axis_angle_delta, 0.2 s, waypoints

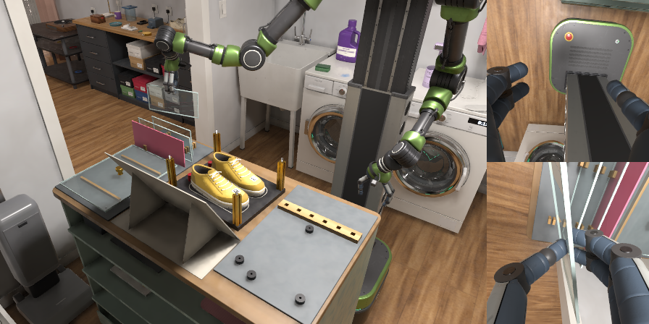R 376 -733 1121, 16 0 -99, 92 36 15, 0, tips 0 -7 145, 12 8 146, -12 8 146. L 186 139 827, 0 0 -100, 0 -100 0, 83, tips 0 51 145, 12 -49 147, -12 -50 146. Base. Camera 1411 400 1748, -67 -49 -55, -59 81 0

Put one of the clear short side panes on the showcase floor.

right position: 3.6 5.4 1.3; rotation: 0.17 0.07 0.98 18.3; thumb: 0.0 2.6 -1.6; index: 0.0 -2.2 -1.2; middle: 0.0 -2.0 -1.1
left position: 0.0 0.0 0.0; gripper: 8.4; thumb: 0.0 0.0 0.0; index: 0.0 0.0 0.0; middle: 0.0 0.0 0.0
base: 0.0 0.0 0.0
